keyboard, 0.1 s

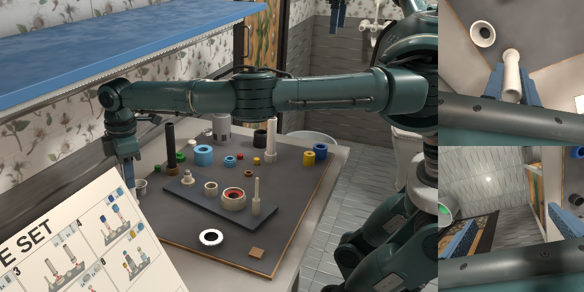R 372 236 1282, 0 100 0, -45 0 -89, 110. L -217 486 782, 0 100 0, 42 0 -91, 23. Base. Camera 1427, -1 46 89, 100 1 0

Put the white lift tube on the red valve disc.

L> r4 x4
